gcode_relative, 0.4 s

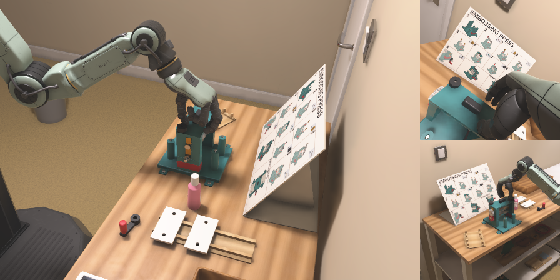R 667 149 166, -1 0 -100, 100 2 -1, 46, tips 23 23 149, 31 89 150, 8 88 150, -13 49 79. Camera 937 -667 774, -22 76 -61, 95 31 5

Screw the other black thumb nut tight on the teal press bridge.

G91 G1 X-32.7 Y-21.5 Z1.0 A0.0 B0.0 C-0.1 S45.0
M100 (thumb) -3.4 -1.7 0.1
